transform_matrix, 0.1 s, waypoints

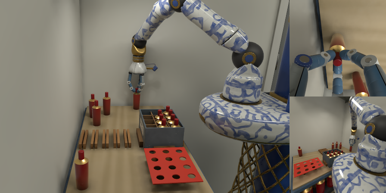R 437 -360 121, 1 -1 -100, 51 86 0, 11, tips 0 -13 146, 11 6 147, -12 7 147. Base. Camera 583 880 485, -14 -94 -31, -99 14 4
matrix: -0.862 0.506 0.008 0.437 0.506 0.862 -0.006 -0.360 -0.010 -0.001 -1.000 0.121; gripper: 0.011; thumb: 0.000 -0.013 0.146; index: 0.011 0.006 0.147; middle: -0.012 0.007 0.147
base: 0.000 0.000 0.000

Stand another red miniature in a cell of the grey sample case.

matrix: -0.862 0.507 0.010 0.438 0.507 0.862 -0.007 -0.350 -0.012 -0.001 -1.000 0.141; gripper: 0.000; thumb: 0.000 -0.001 0.140; index: -0.004 -0.003 0.137; middle: 0.004 -0.002 0.137
